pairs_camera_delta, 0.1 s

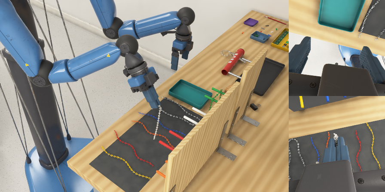R 38 28 1040, 42 86 27, -64 50 -58, 5. L 161 -157 1359, -3 75 66, -54 55 -64, 94. Camera 1797, 3 -75 -66

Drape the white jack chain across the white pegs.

R: position x=+24 y=-28 z=-31 rotation rx=-3.2 ry=+1.2 rz=-3.4 grip=-5 | L: position x=+0 y=+0 z=+0
